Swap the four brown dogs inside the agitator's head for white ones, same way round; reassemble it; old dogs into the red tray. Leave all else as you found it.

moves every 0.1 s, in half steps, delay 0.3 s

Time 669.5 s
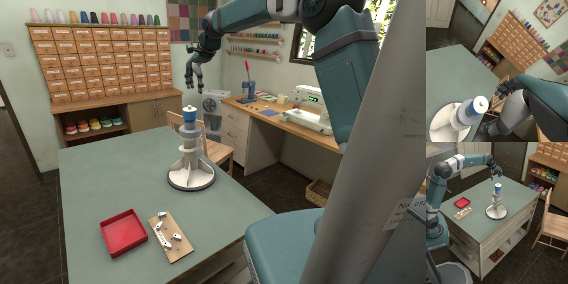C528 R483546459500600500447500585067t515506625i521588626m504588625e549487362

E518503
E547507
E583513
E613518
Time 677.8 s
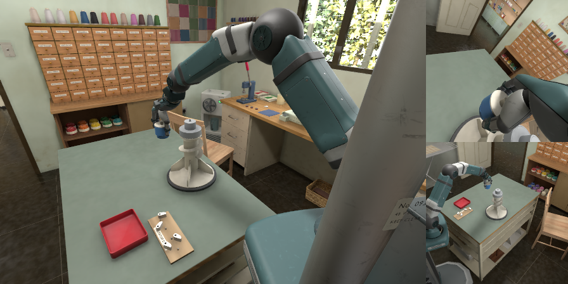C528 R447591445500600500429500570050t515514625i522579625m504579626e527502370

R426608441501486503500
R428606442501486503500
R435608445500486500500
R442608453500488500500
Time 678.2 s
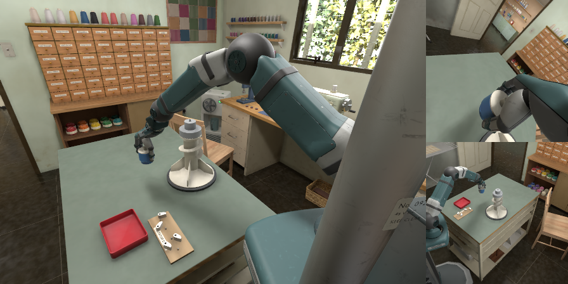C528 R432613433500600500422500562050t515514625i522579625m504579626e515514371

R462602469
R479590484501496503500
R492568494t504537489i498476494
R496548498
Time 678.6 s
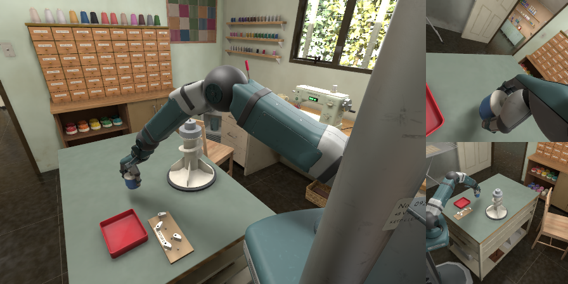C528 R421635424501600500417501556050t515514625i522579625m504579626e505529372

R498532499
R501524498
R501514498
hold
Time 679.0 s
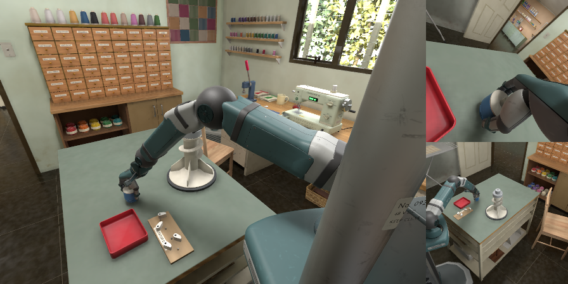C528 R419647423500600500416500555050t516514624i522579625m504579626e502538373

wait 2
R501498503
Rt502529493i499481496m501489497
Rt500510499i499494499m500496499
Rt500499500i500501500m500501500
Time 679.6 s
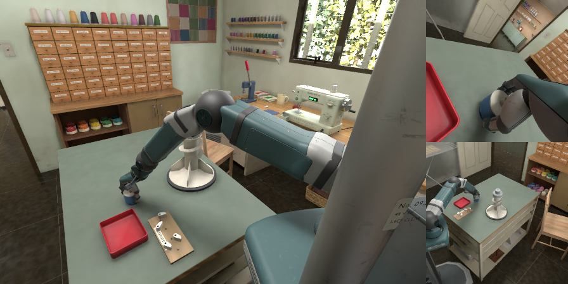C528 R419649423500600500416500555050t516514624i522579625m504579626e502539373

Rt500497500i500503500m500503500
Rt500496500i500505500m500505500
Rt500487500i500514500m500514500
Rt499490500i500512500m500511500
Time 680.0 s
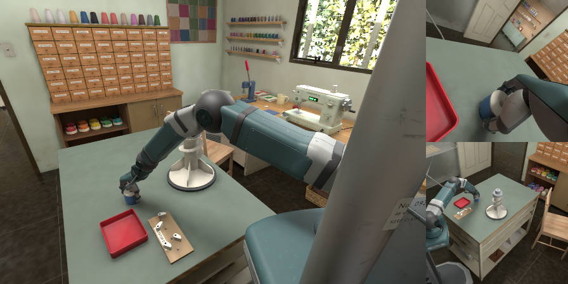C528 R419649423500600500416500555053t516512625i522580625m504580626e502539373

Rt499494500i500505500m500506500
R501498498t499500500
R501488498m500499500
R500476500
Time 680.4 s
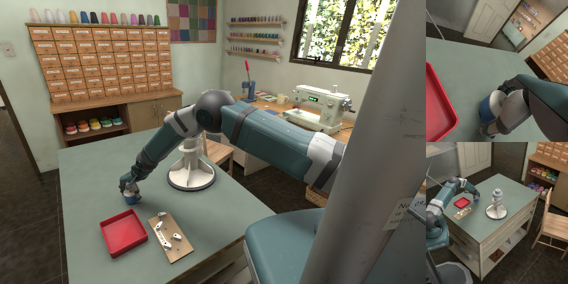C528 R419649423500600500416500555076t516501625i522593626m504592626e502539373

R502464501t500501500
R500458500
R498452499
R501452498
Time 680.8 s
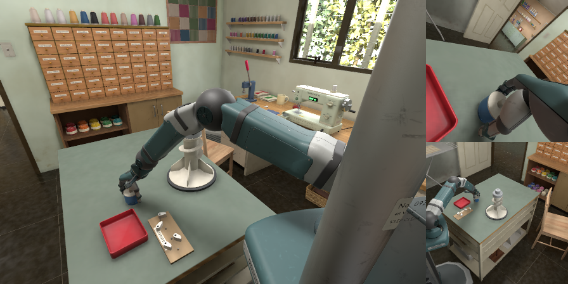C528 R419646423500600500416500555075t515502625i522591626m504591626e503536372

R501452498
R502446501
R507430508500502500500
R522414519498504499500
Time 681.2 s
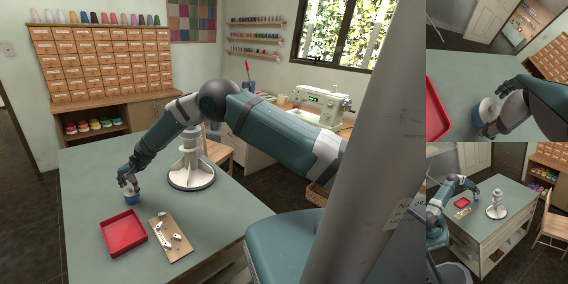C528 R420636423500600500416500555074t515503625i522591626m504591626e505529371

R545404536500508500500
R567404551500512500500
R581406562500516500500
R588412568498518499500
